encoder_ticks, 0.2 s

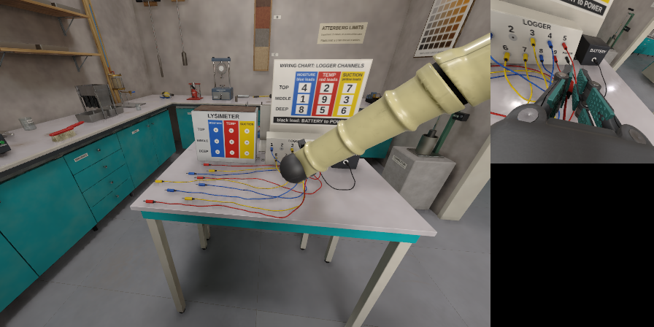R joints 146 17 30 120 53 69 131, 804 -181 981, 84 -42 -35, -44 -90 2, 11. Torso joints 442. Base. Camera 141 9 1318, 88 9 -47, 10 -99 0
3704,2239,2393,3416,2654,2834,3544,11,442,0,0,2048

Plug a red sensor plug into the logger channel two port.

3681,2266,2407,3376,2529,2701,3497,0,442,0,0,2048
